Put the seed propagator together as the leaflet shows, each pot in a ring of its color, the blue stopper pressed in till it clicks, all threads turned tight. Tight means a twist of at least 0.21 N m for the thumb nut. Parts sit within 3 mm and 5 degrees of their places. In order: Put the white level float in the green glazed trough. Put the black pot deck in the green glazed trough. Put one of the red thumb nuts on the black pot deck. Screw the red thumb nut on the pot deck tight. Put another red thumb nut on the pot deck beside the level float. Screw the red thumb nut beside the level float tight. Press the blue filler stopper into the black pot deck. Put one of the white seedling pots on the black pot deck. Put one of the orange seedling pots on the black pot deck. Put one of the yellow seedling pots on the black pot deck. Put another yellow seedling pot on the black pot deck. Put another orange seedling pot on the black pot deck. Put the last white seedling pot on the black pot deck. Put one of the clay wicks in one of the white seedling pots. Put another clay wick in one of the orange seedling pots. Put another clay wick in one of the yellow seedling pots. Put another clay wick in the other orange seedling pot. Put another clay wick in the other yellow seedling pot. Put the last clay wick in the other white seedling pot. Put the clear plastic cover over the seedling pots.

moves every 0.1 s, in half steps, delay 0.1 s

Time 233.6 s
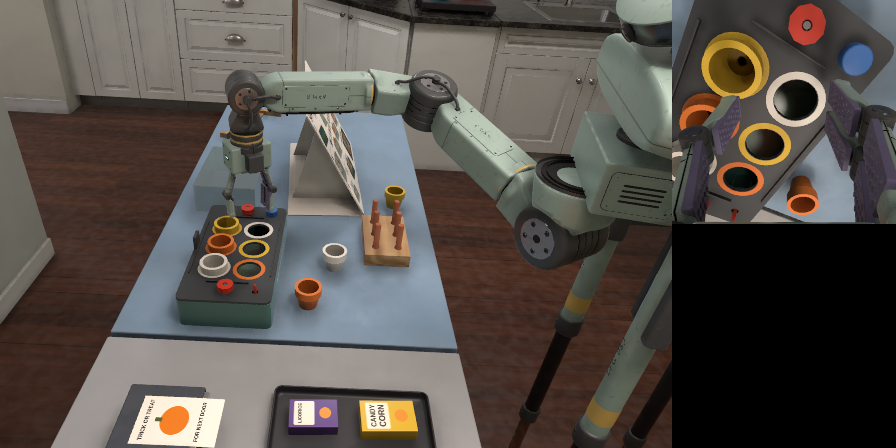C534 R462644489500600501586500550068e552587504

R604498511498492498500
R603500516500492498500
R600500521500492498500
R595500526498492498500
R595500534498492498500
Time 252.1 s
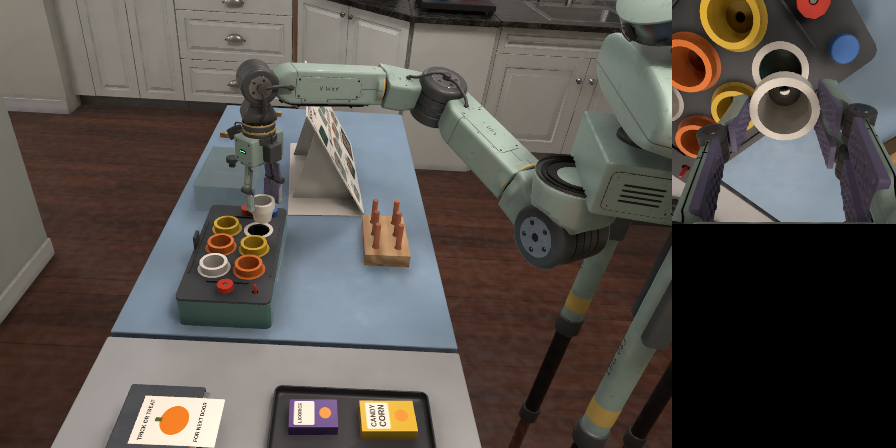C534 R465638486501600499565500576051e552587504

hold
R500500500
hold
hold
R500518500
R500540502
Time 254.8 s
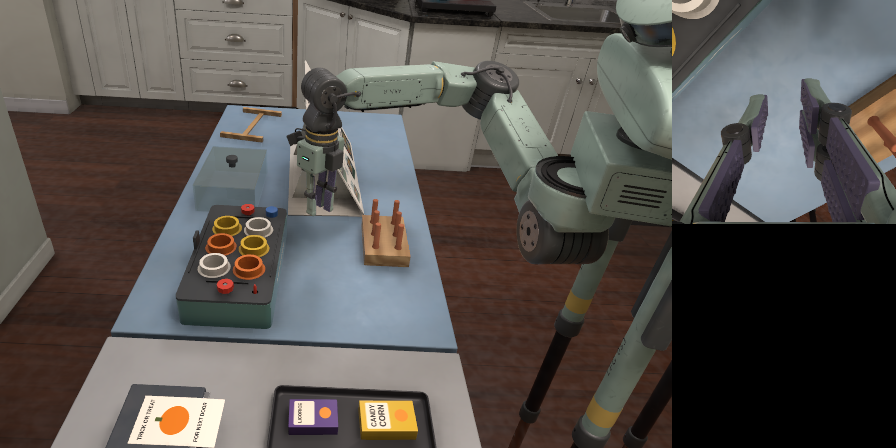C534 R502640487499600501567500575026e588585515

R602492500e595506505
R604492501499502496500e600506500
R602494502499502496500
R602494500
R596494499500502498500
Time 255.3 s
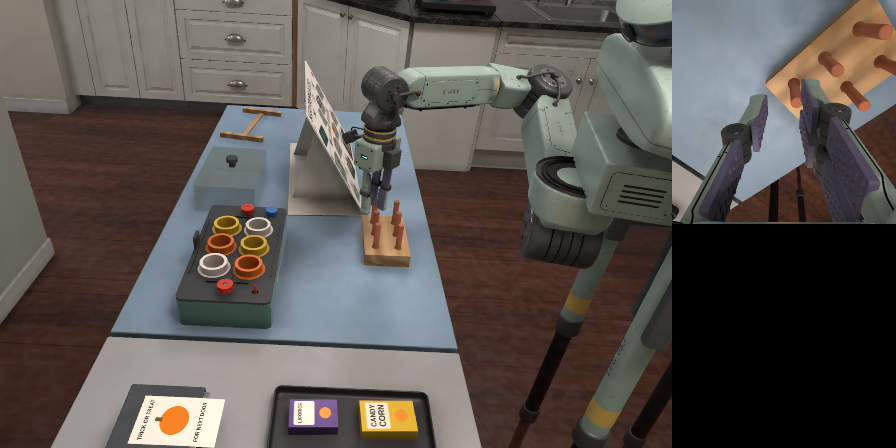C534 R527639487499600501568500573026e610586515

R582494500
R557496501
R529500500498500498500
R508500500
hold
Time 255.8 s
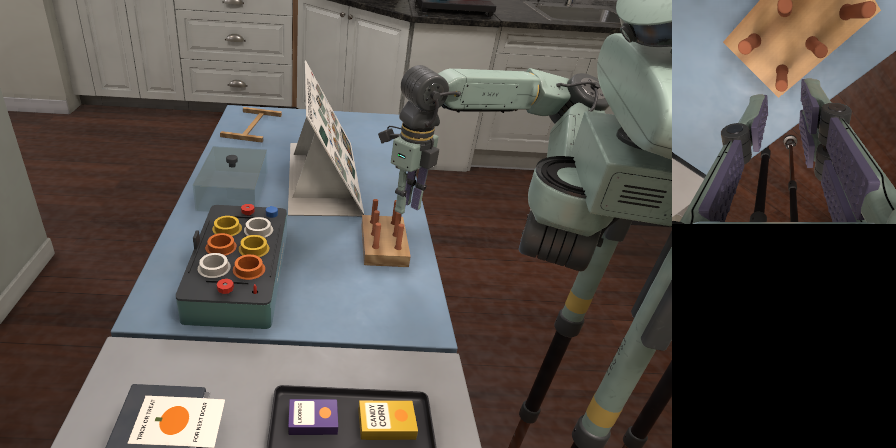C534 R542637487499600500569500573026e629588511

hold
R498516500
R496534501
R496548499500498500500
R498552498
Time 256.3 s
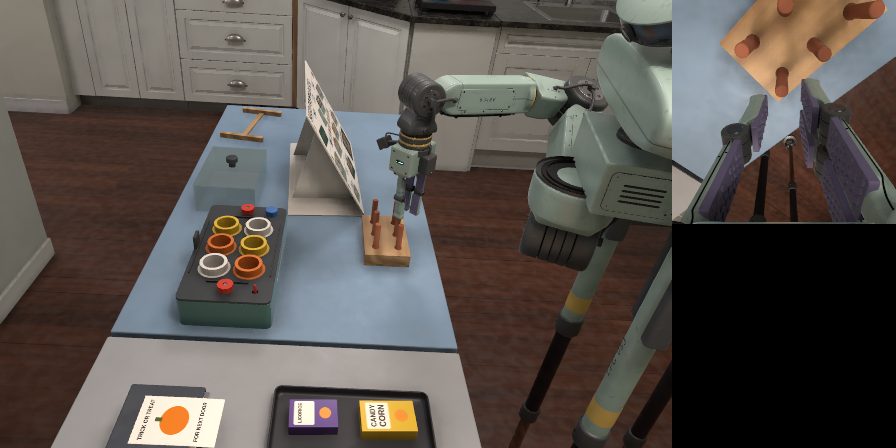C534 R542642487500600500569500573026e629590512

R500548500
R500534500500500500481
R500520500
hold
R500502500
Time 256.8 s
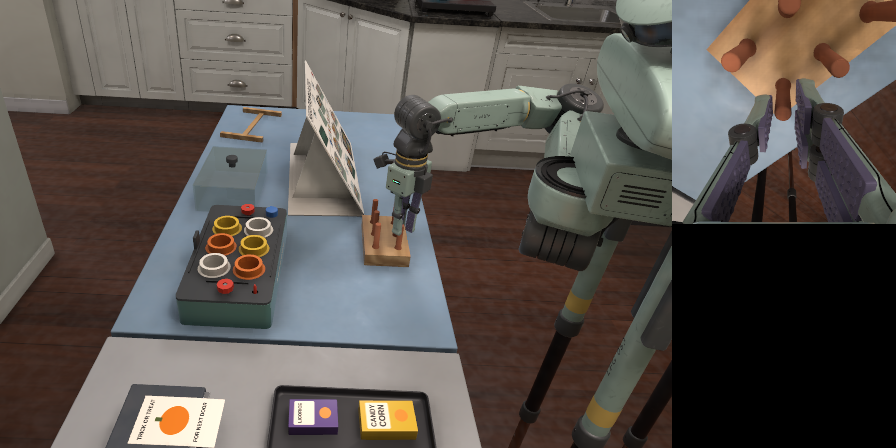C534 R542652487500600500568500573014e628594513

hold
hold
R500476500
R498450498
R488444490
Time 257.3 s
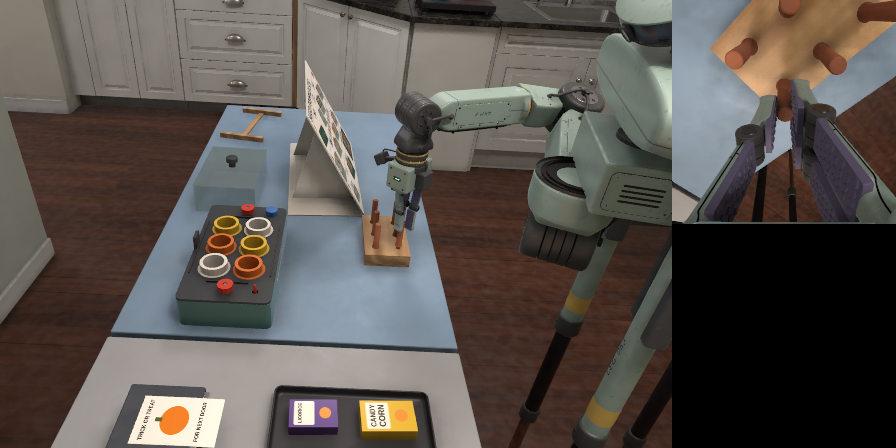C534 R542648487500600500568500573010e628593513

R472450481
R446458466
R427464454
R417472445e393466507
R413476444e389478504
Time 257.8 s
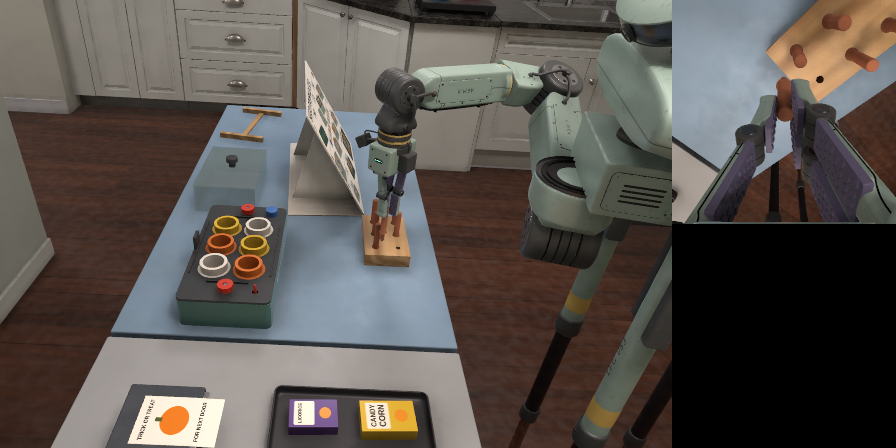C534 R529636478501600500568499573010e614583514

R409478443e377502507
R405482446e377504498
R405486452e389492484
R405484456
R400484461
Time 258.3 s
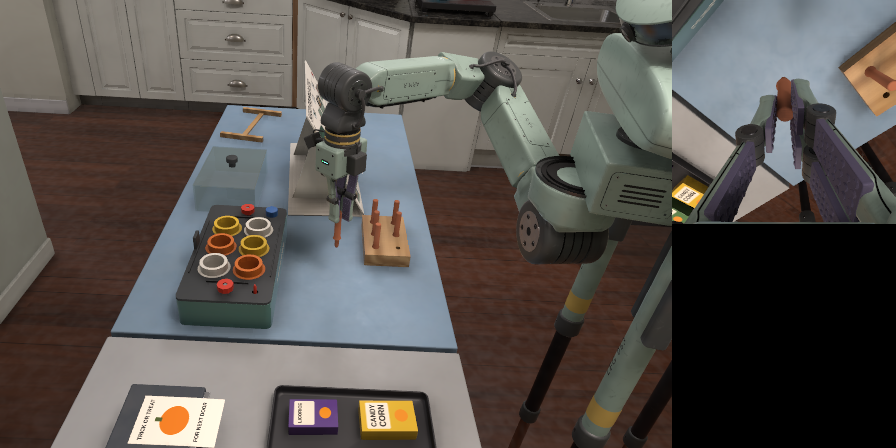C534 R503631464501600500568499573010e581580513

R399488467
R397490476
R394490481
R395492485
R393494487
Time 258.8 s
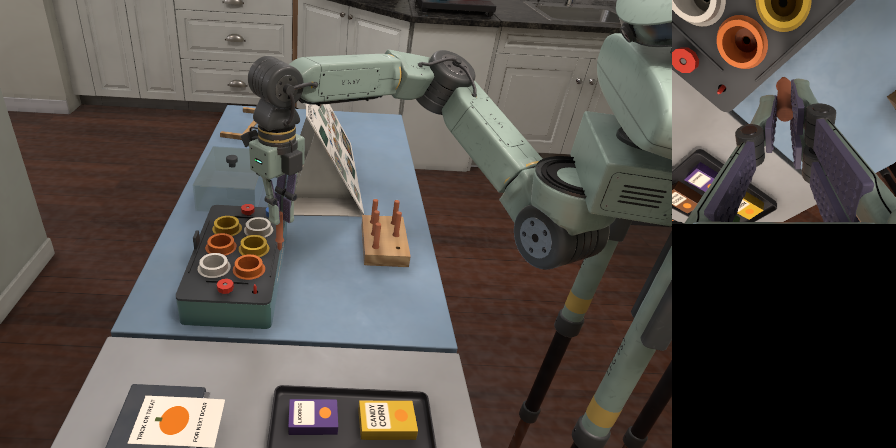C534 R475627456501600500568499573010e555578502

R392494491
R396494492
R413496495
R438498498
R467498500
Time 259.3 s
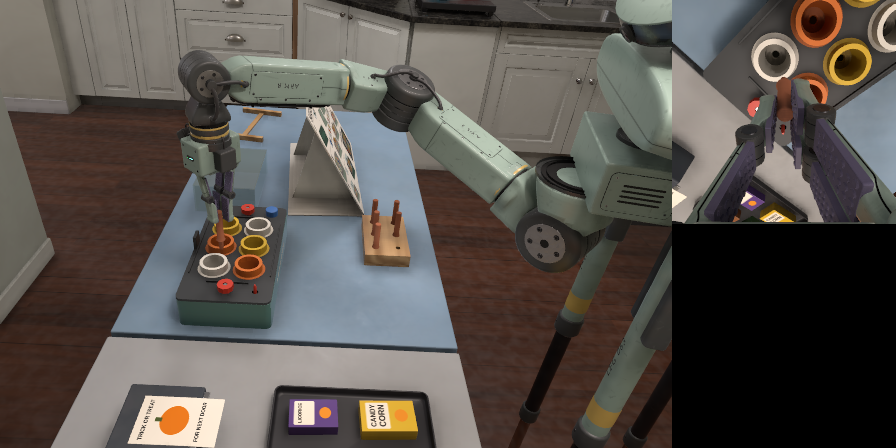C534 R449626453501600500568499573010e533581485

hold
hold
hold
hold
hold
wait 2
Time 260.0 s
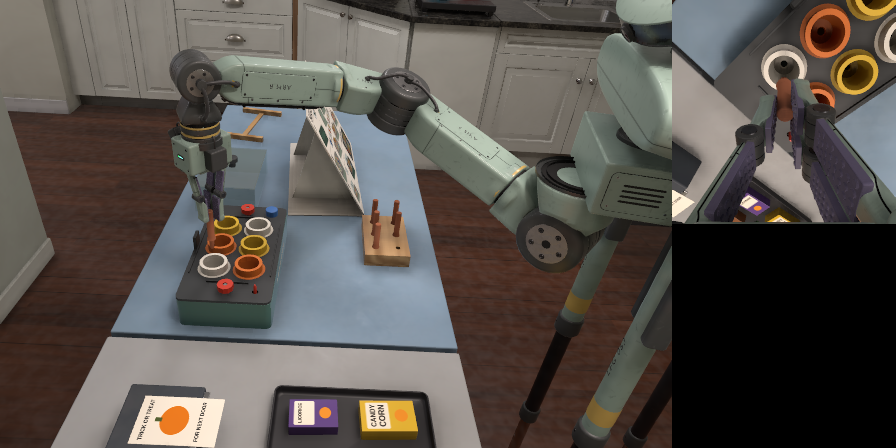C534 R447626453500600500568500573010e531581482

R498500502
hold
hold
hold
R500524500
R500550500
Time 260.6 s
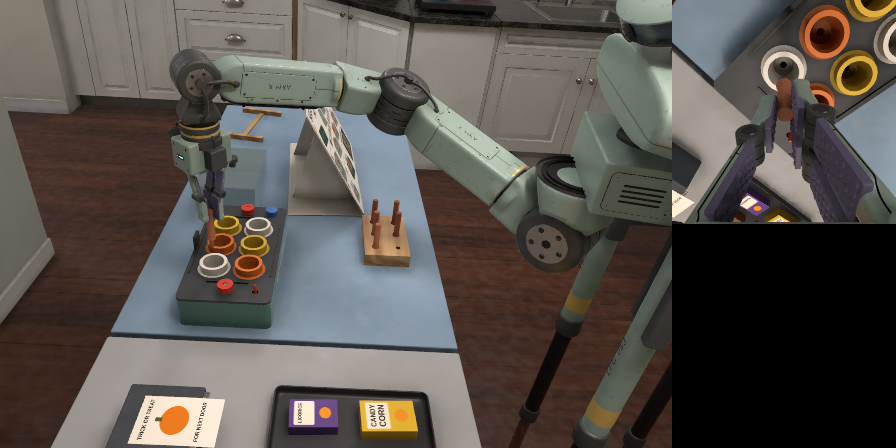C534 R447626453500600500568500573010e530581482

R500568500
R500572500
R500562500
R500546500
R500540500
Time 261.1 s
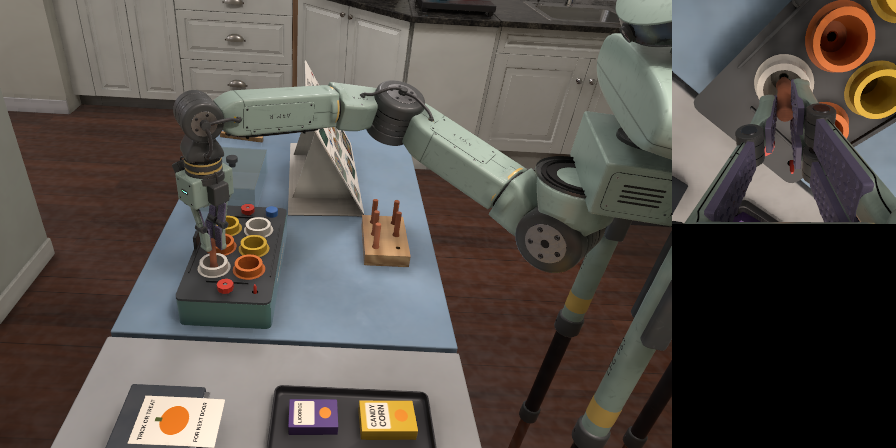C534 R447643453500600500568500573010e530588486

R500536500500500500511
R500522500
R500510500
hold
hold
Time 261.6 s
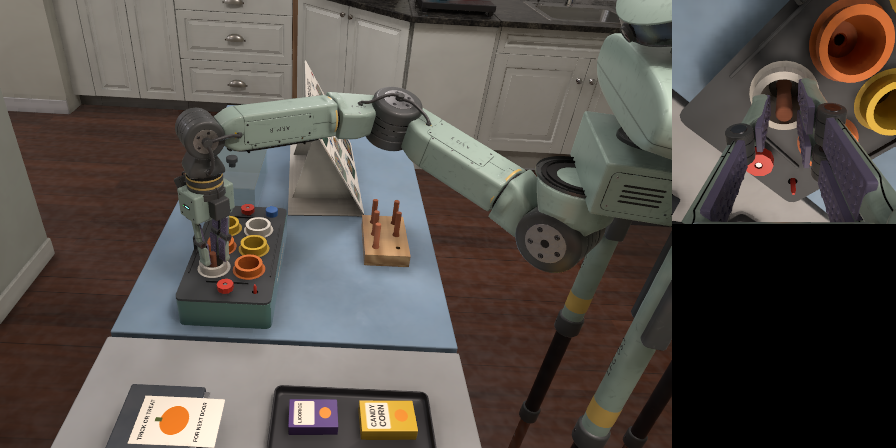C534 R447650453500600500568500573021e530592487

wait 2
R502476502
R505452503500500500505
R520448510
R541458520
R566472532
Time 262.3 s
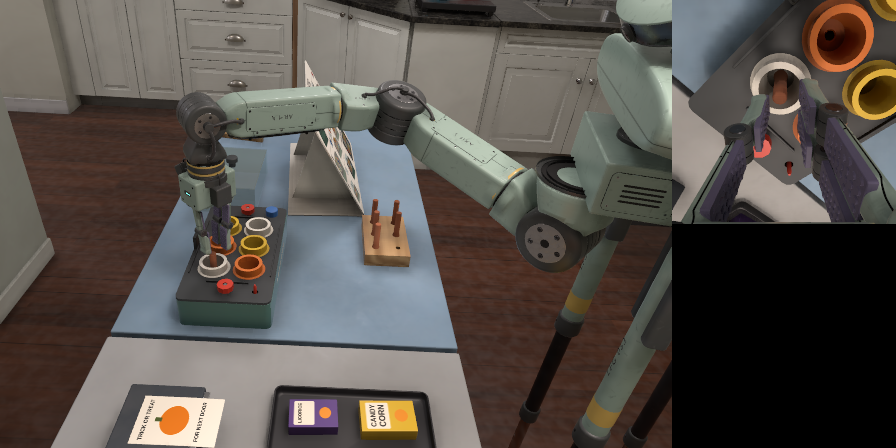C534 R450641454500600500568500573027e534586489

R584484540
R593494546e583494565
R595498548
R597500546
R597500546
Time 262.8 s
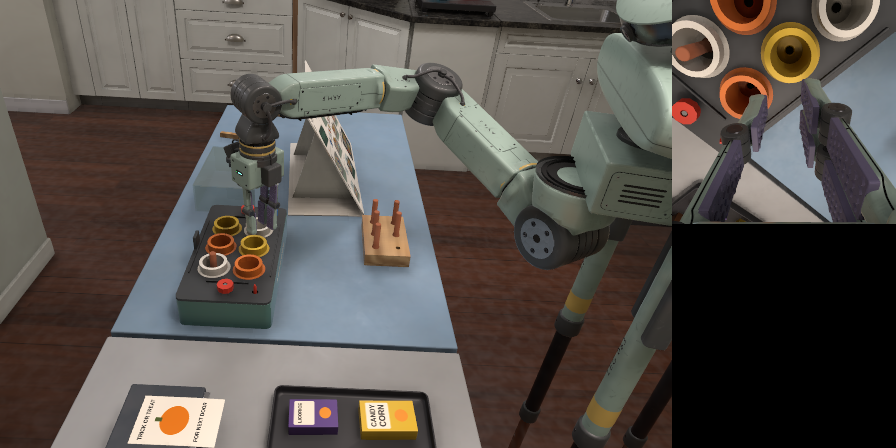C534 R471638465499600500568500573026e553584503

R599500547500502498500
R598500550
R600500549
R599502547
R599502547
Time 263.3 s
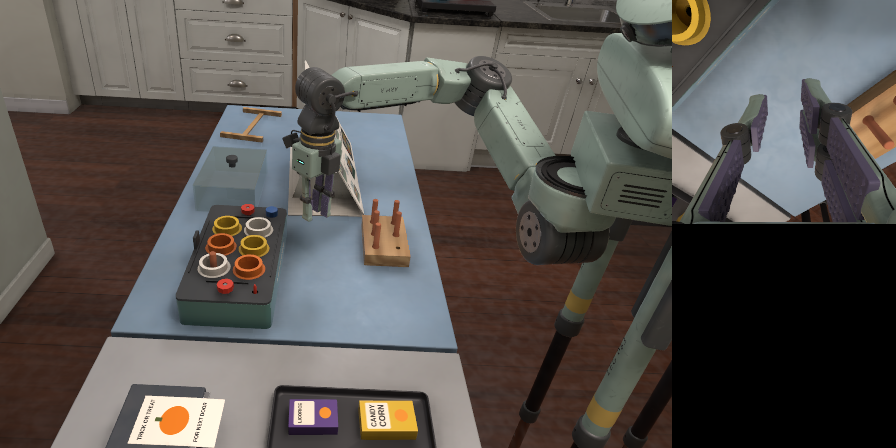C534 R497637478499600501569500573026e580583514

R597500548
R597500548
R598500550
R598500550e606528491
R593500546
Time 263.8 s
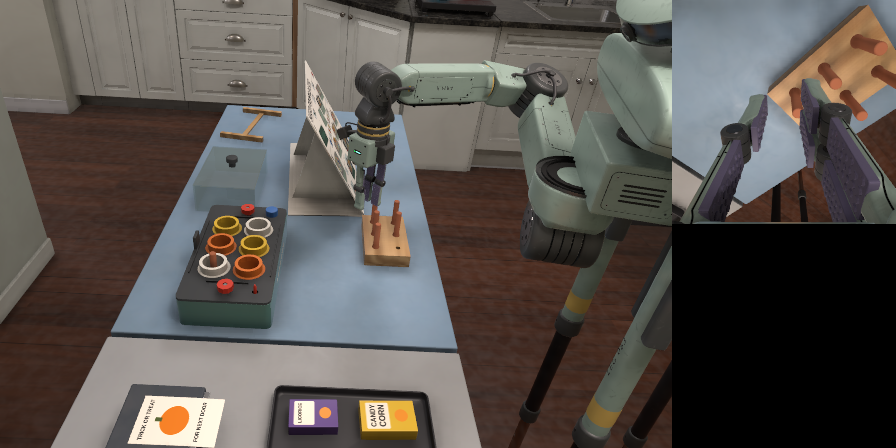C534 R527637492499600500569500573026e617588515

R577500537
R557500527500502498500
R529502514
R509500506
hold
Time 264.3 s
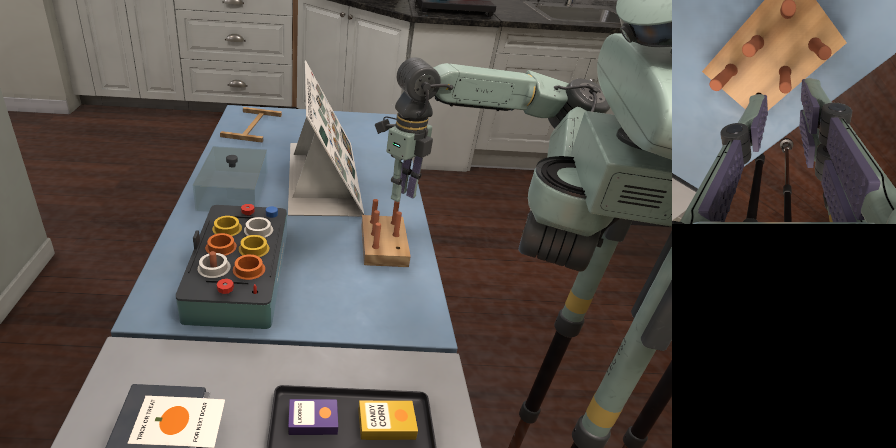C534 R542637499500600500569500572026e630591511

hold
hold
R500516500
R500534500500498500500
R500548500
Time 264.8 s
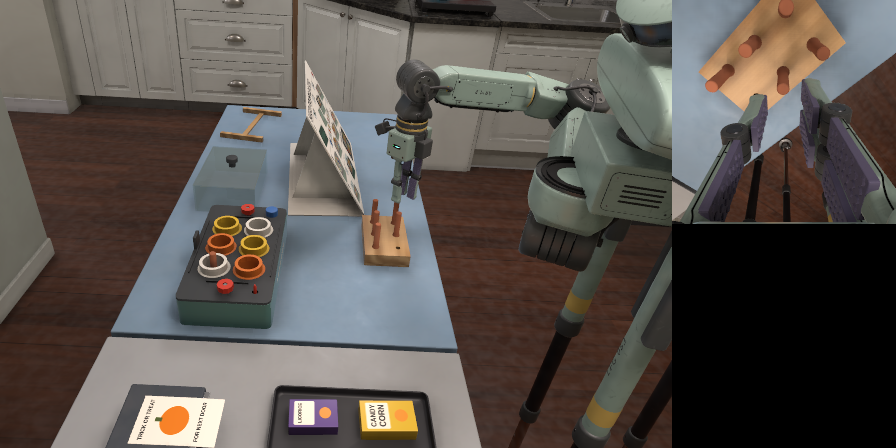C534 R542640500500600500569500572027e630592512

R500552498
R500548498
R500536500500500500481
R500520500
hold
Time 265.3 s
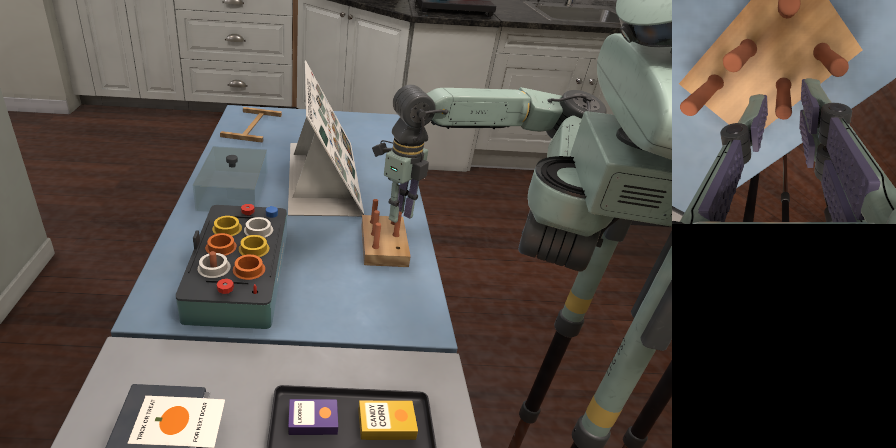C534 R542652499500600500569500573026e631597513

hold
R500500500
hold
hold
R500500502500500500496
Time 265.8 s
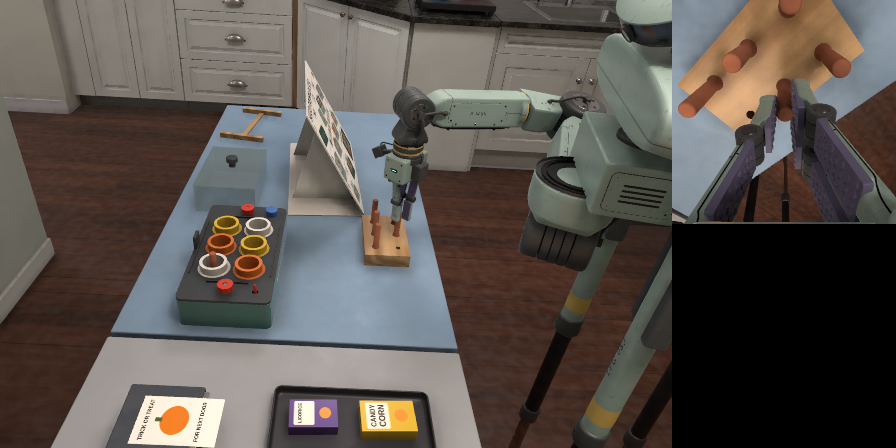C534 R542652499500600500569500573011e631598513

R500500502500500500504
hold
hold
R500476500
R500448500
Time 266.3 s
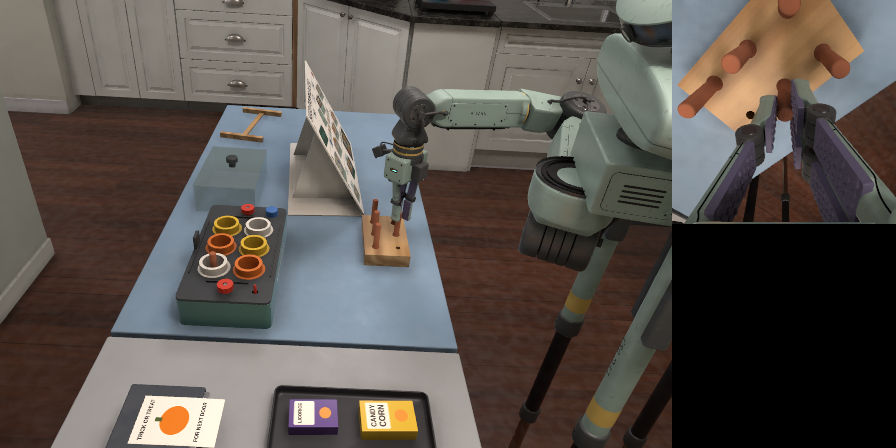C534 R542651500500600500569500573010e631598513

R495430497
R489424494
R474430491500500500500
R461442490
R448458486
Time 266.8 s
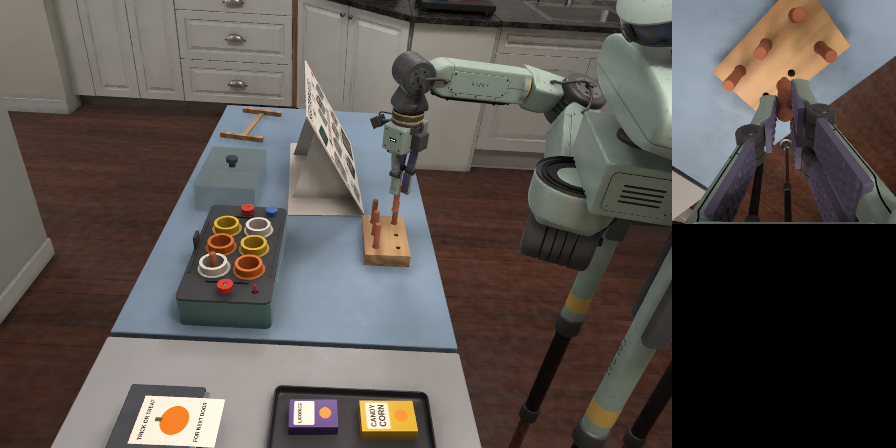C534 R538633498500600500569500573010e627589512

R437470480
R424484477
R413492473
R406498470
R402500469
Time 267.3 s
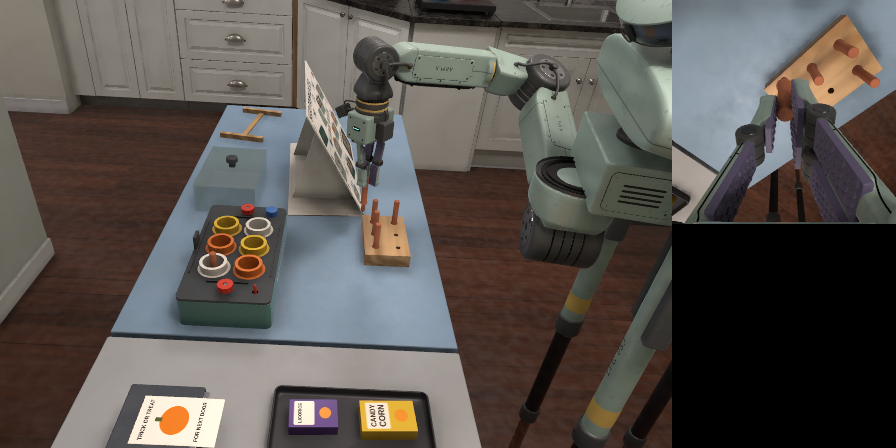C534 R515627491501600500569499573010e601580514

R400498469
R398498468e396500490
R396498468e397502484
R398500470
R400500469
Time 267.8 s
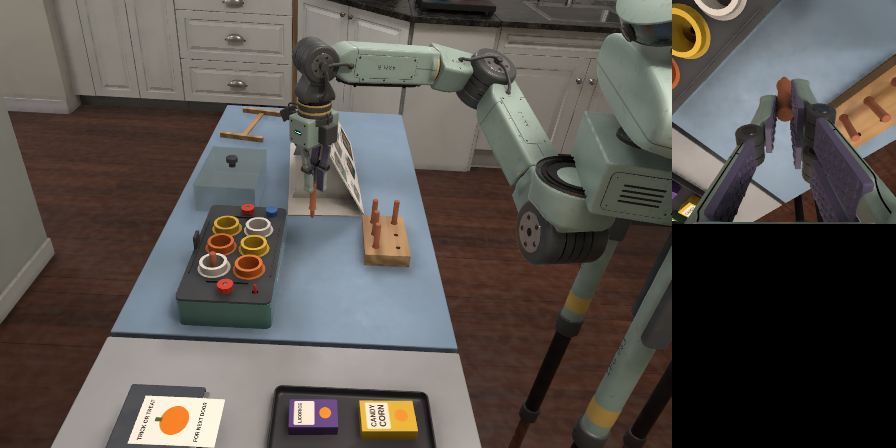C534 R490626483501600500569499573010e578578511

R398500470
R398500470
R398500468
R398500470
R405500472
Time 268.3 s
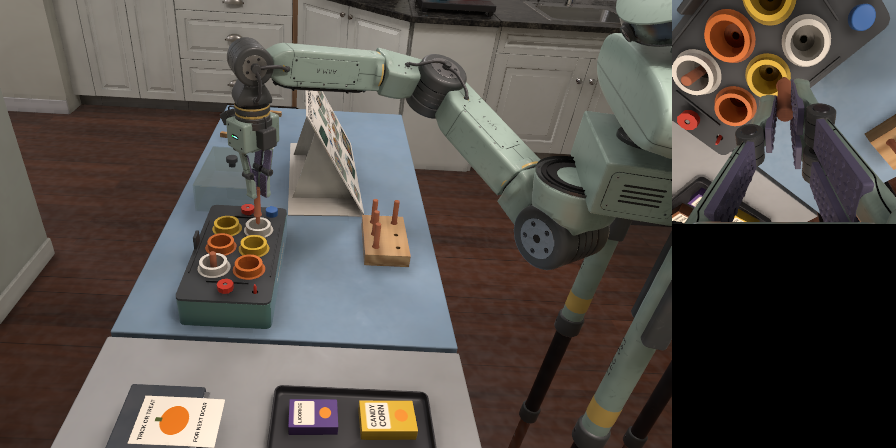C534 R463626475501600500569499573010e551579500

R420500476
R443500483
R468500492
R490502500500498502500
hold
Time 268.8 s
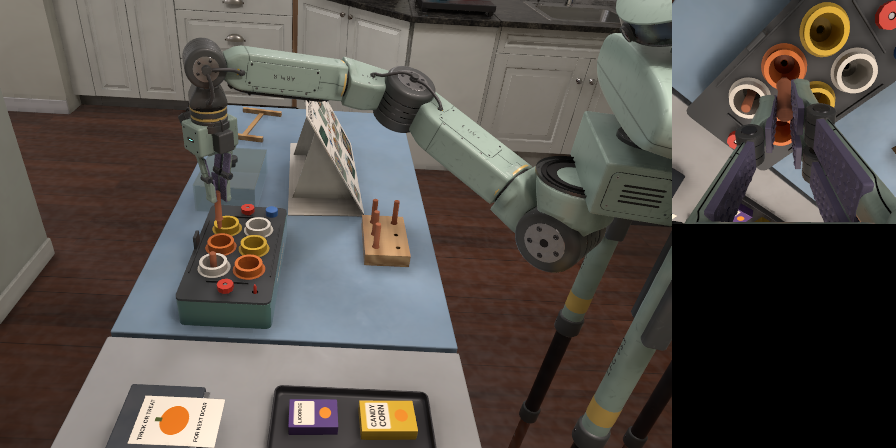C534 R447626469500600500569500573010e534582486

hold
hold
R500524500
R500550500
R500568502
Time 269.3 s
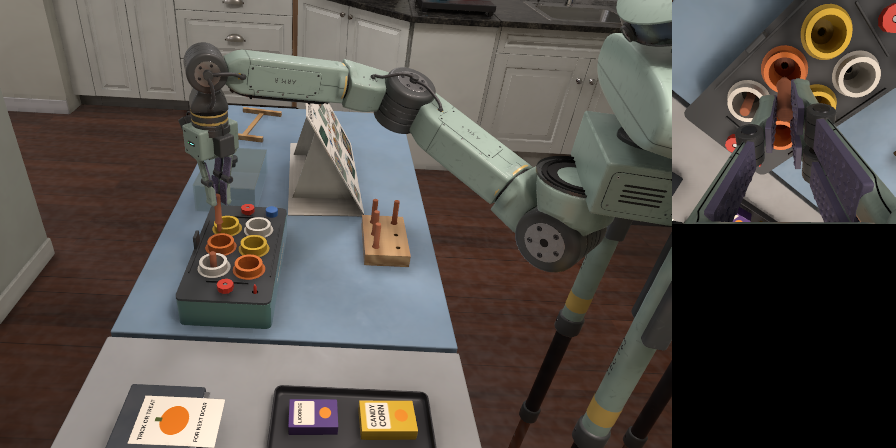C534 R447629470500600500568500573010e534583487

R500572500
R500562500
R500546500
R500538500
R500536500500500500511
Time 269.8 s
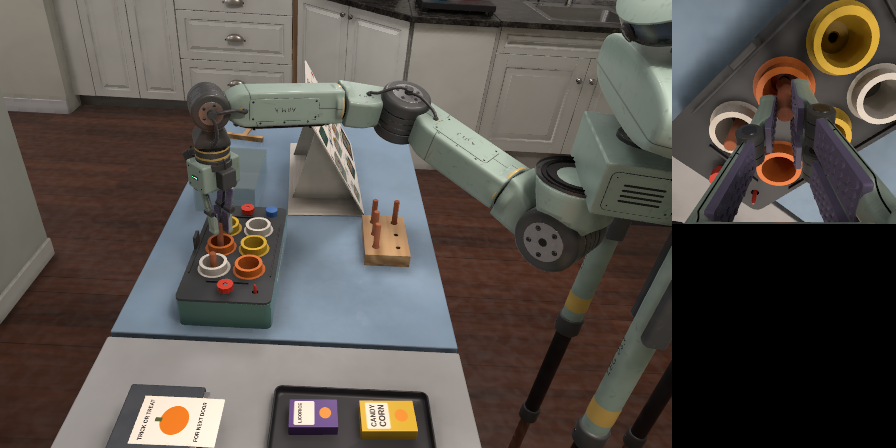C534 R447645470500600500568500573010e534590491

R500524500
R500508500
hold
R500500500
hold
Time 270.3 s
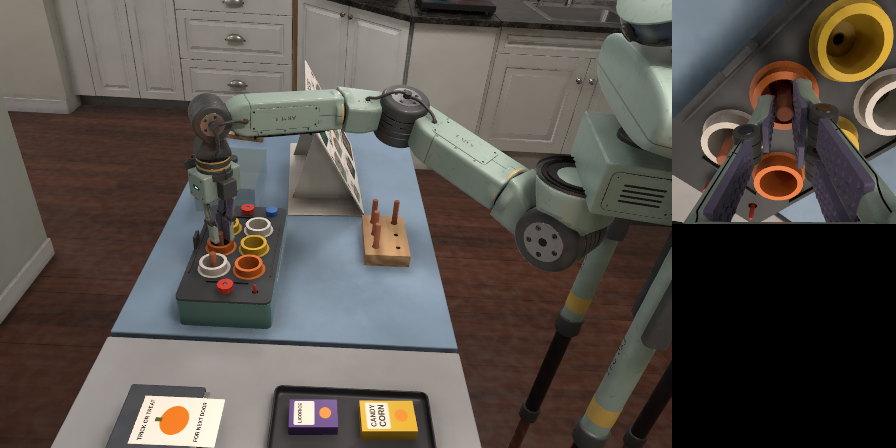C534 R447650470500600500568500573017e534592492

hold
hold
hold
R500478500
R504454501500500500505
R520448508
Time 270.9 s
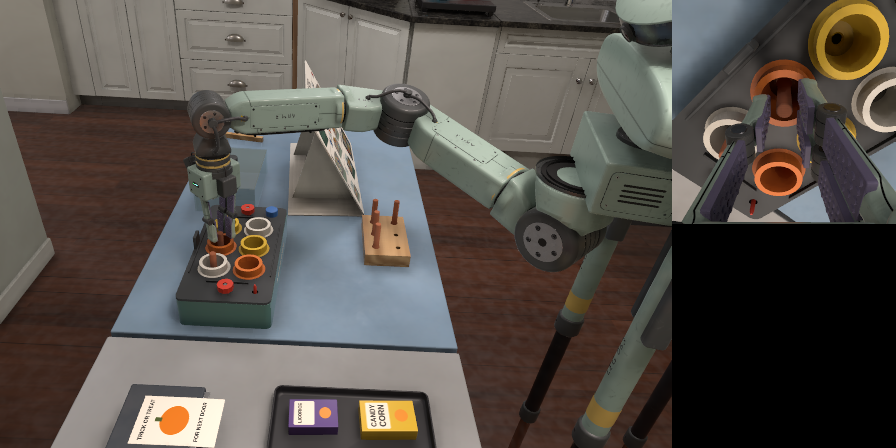C534 R447647470500600500568500573021e535592492

R540458518
R565472530
R581484537
R592492541
R599496543500502498500
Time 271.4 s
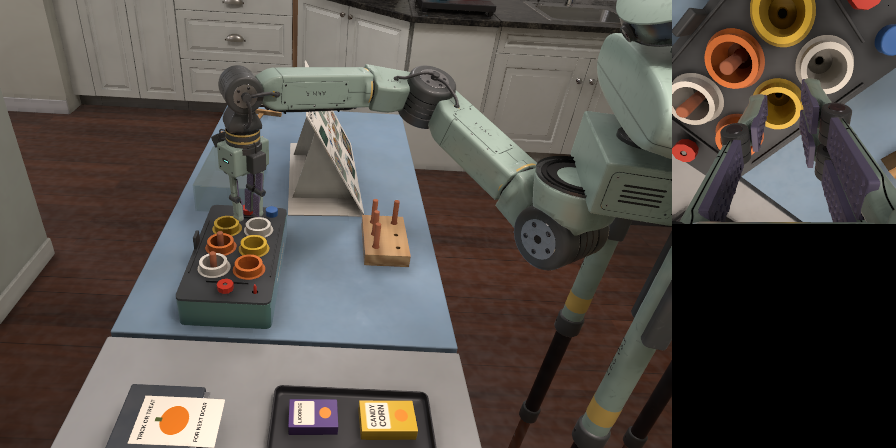C534 R463638477499600501568500573027e547585500

R599500543
R597500544
R597500544e597504535
R599500543
R597500544
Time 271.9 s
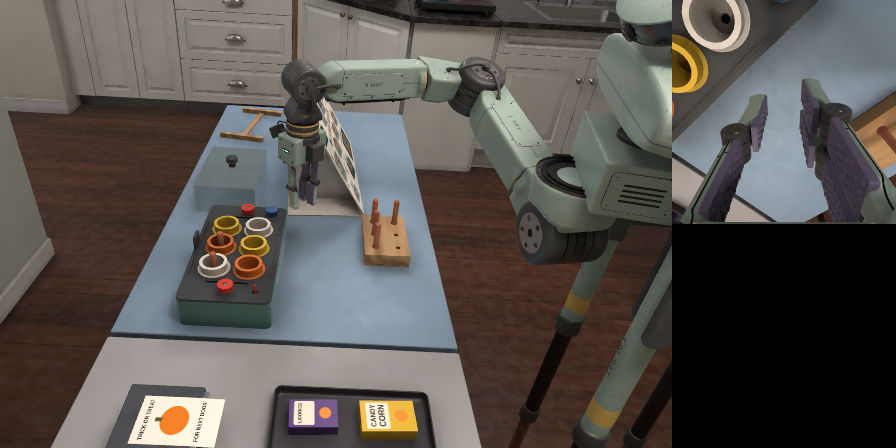C534 R489638489499600501569500573027e574583512

R601502545
R599500543
R596500542
R596500542
R599500543
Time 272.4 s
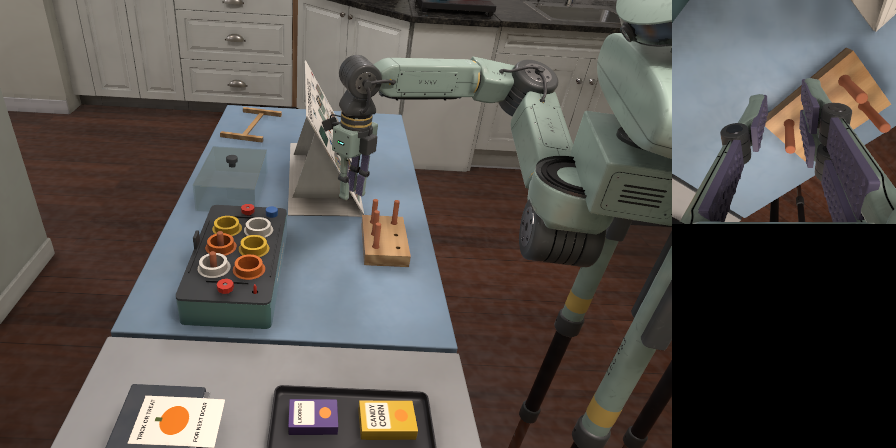C534 R516638500500600501569500573027e602584516

R597500544498502498500
R592500541
R579500535
R556500525
R529502512
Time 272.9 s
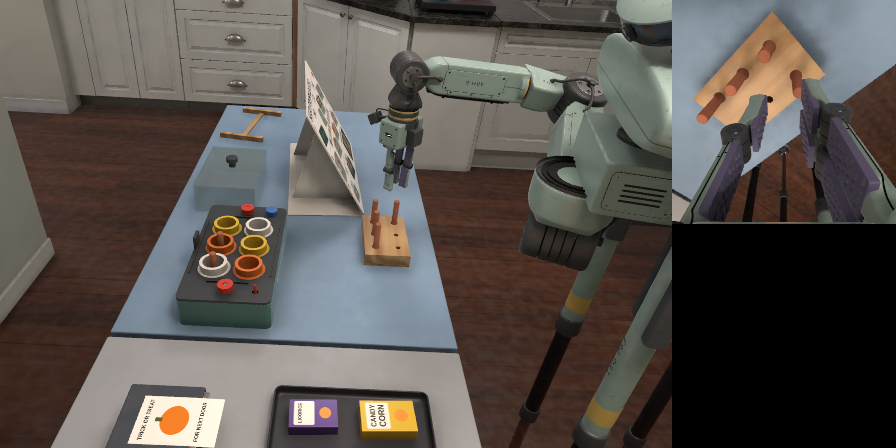C534 R540637511499600500570501572027e628588511

hold
hold
hold
hold
R500514502
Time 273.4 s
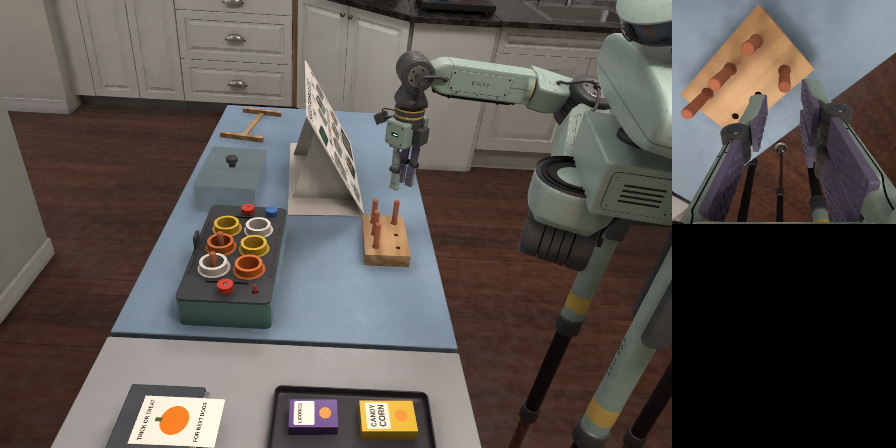C534 R542638512500600500569500572027e632588510

R500532502
R500548500
R500554500
R500548500
R500534500502498500481
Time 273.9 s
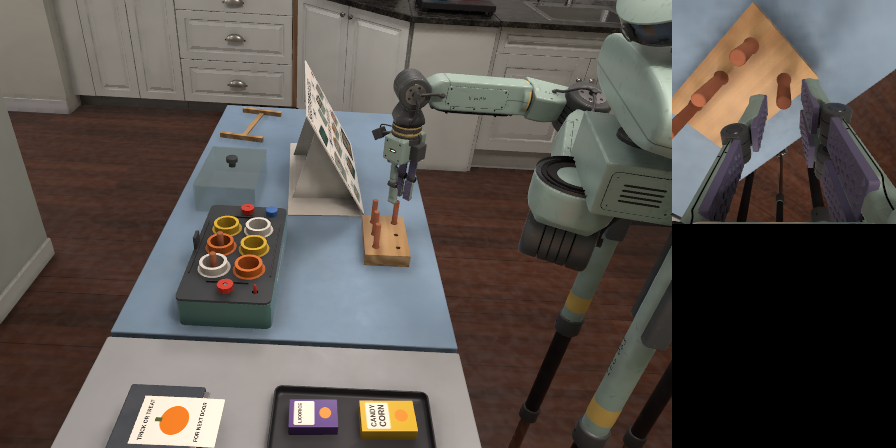C534 R542649512500600499569500572026e632594511

R500520500
hold
R500502500
hold
hold
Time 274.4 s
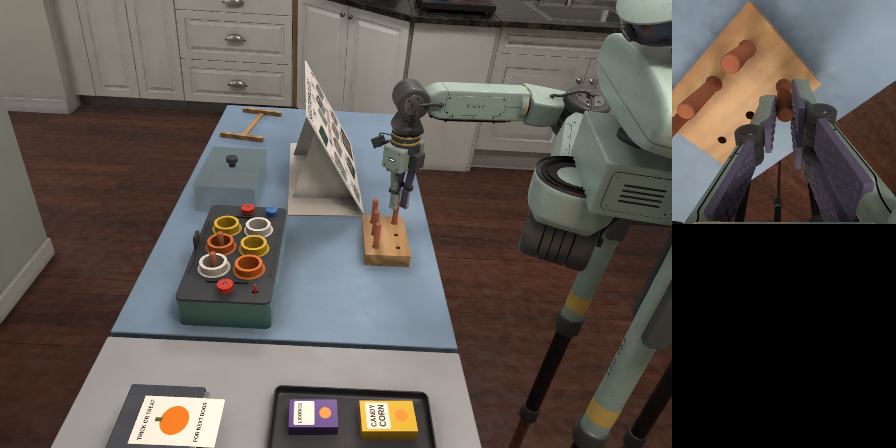C534 R542652512500600500569499573011e632595512

R500474500500500500496
R500448500
R496432499
R489426496e485470497
R474430493498502500500e472470502
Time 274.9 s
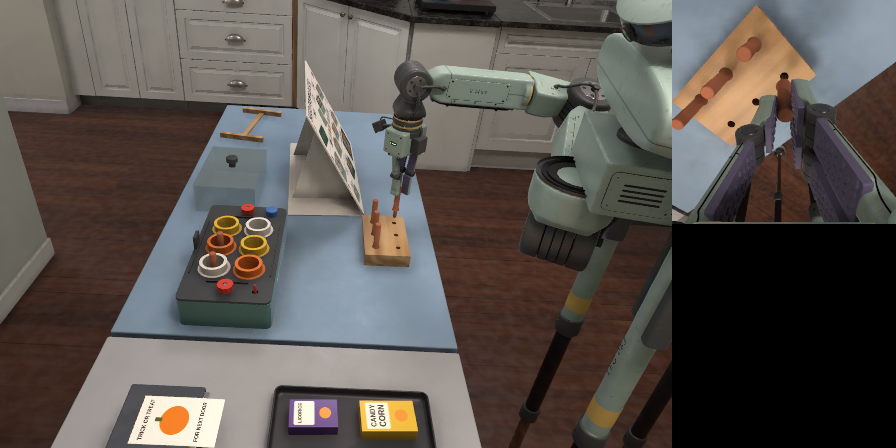C534 R541640512500600501569499573010e632590511

R461436490e456468505
R446452486500500500500
R433468483
R414478479
R405488474
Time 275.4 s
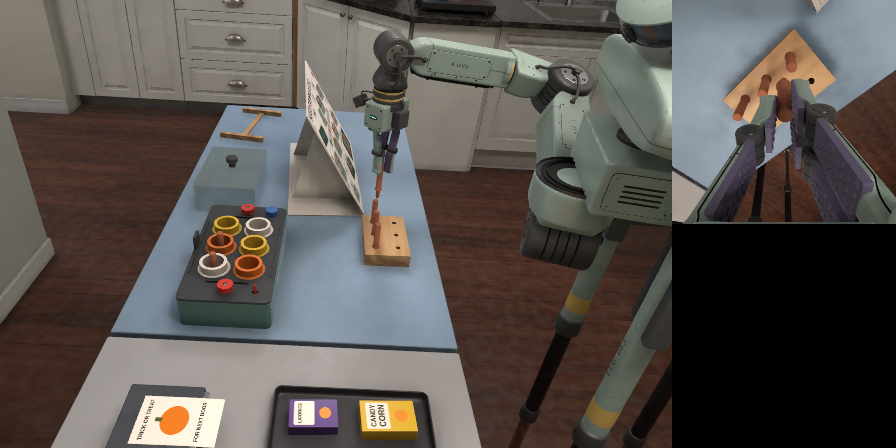C534 R525626508500600500569500572010e614581513

R399492474
R397494474
R399494474
R396492472
R396494472
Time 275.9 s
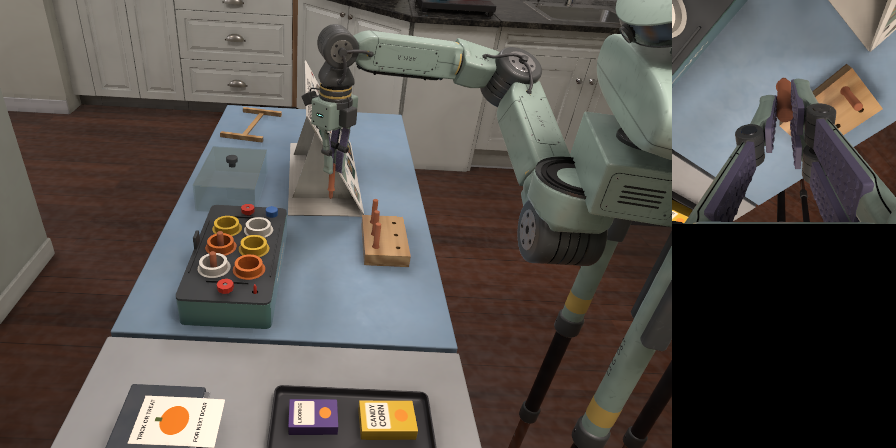C534 R500624501501600500569500572010e591578513

R399494474500502502500
R397494474
R397494474
R397494474
R399494474
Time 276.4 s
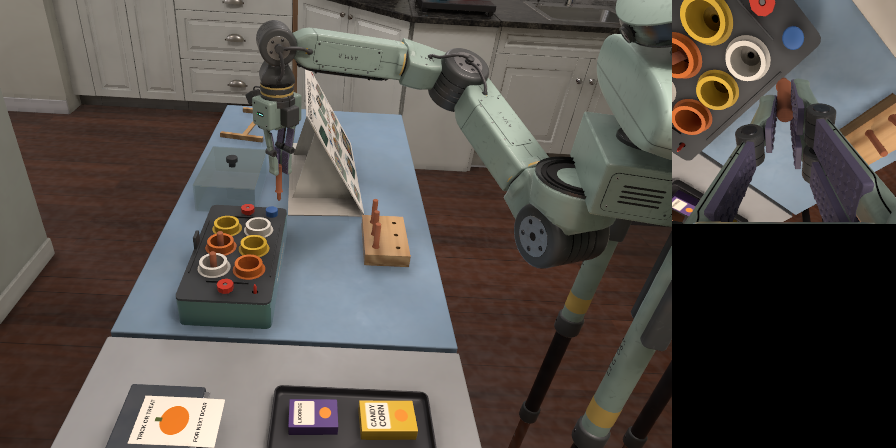C534 R472622493501600499570500572010e563577505

R403500475
R410508478
R431518483
R455526491
R477520498
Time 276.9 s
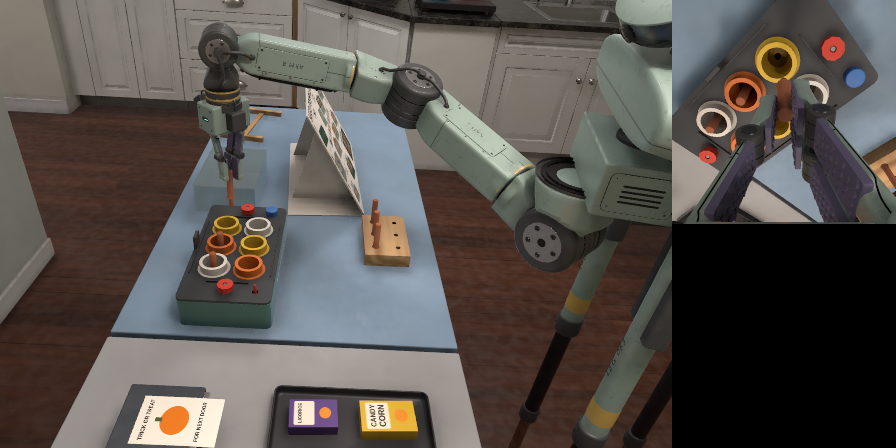C534 R449624487501600499570500572010e538581490

hold
R500500502
hold
hold
hold
R500524500
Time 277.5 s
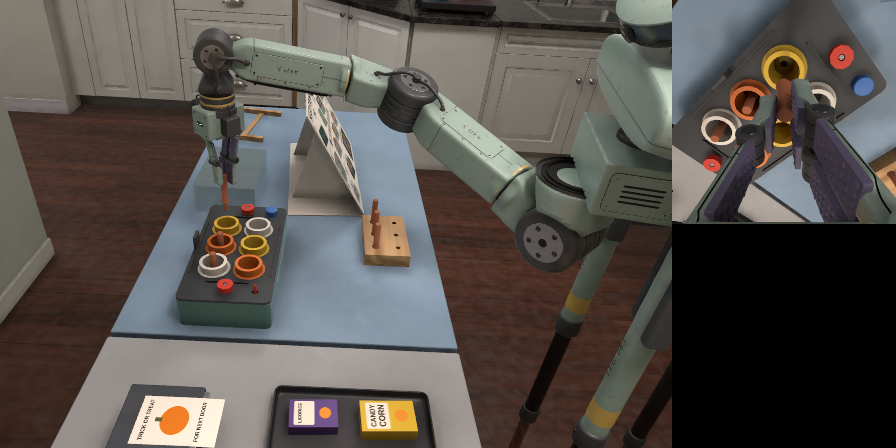C534 R447626487500600500570500572010e536583489

R500548500502500500500
R498568500
R500572498
R500562500
R500546502
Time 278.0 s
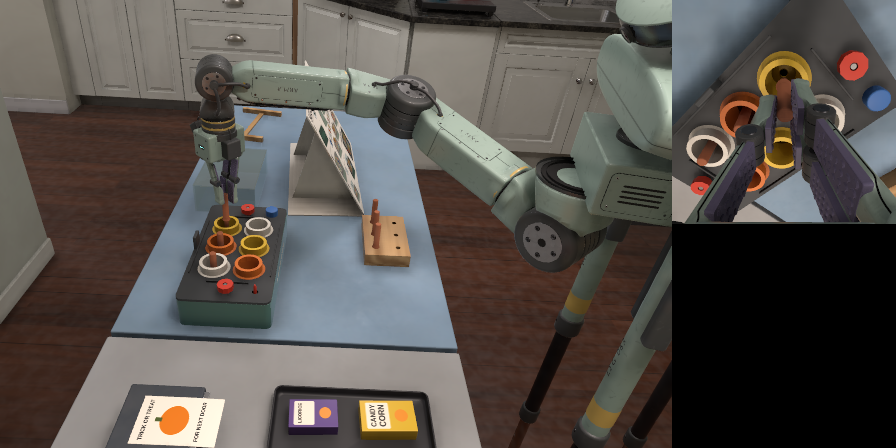C534 R447639487500600501570499572010e537588492

R500538500
R500536500500500500510
R500524500
hold
hold
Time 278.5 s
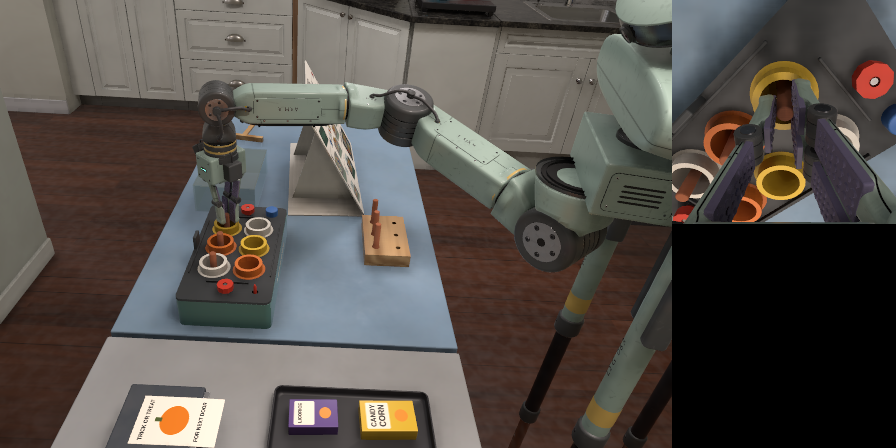C534 R447650487500600501570499572014e537593495

R500500500
hold
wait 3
R500476500
R504454501498500500506
R524448499
